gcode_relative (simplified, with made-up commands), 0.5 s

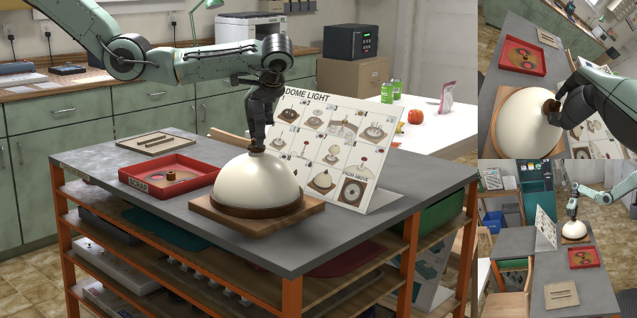R 654 -156 201, 0 0 -100, 14 99 0, 21, tips 20 28 148, 20 84 150, 8 52 89, -13 48 80. Base. Camera 148 -1456 606, 32 90 -31, 94 -33 -1

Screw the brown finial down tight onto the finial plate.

G91 G1 X-0.6 Y0.7 Z0.6 A0.3 B-0.2 C15.0 S0.0
M100 (thumb) 0.4 3.9 -0.4
M100 (index) 1.5 -7.7 0.6
